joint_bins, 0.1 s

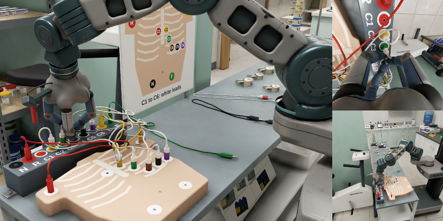R joints 2 -37 49 67 32 55 51, 707 189 91, 25 -20 -95, 69 -65 32, 125, tips 0 -25 162, 10 0 154, 0 119 142, -9 0 154. Torso joints 549. Base. Camera 34 651 459, 58 -72 -39, -78 -63 0

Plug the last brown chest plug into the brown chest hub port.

128 128 126 129 129 129 127 198 128 128 128 128 128 128 128 128 128 128 128 128 128 128 128 128
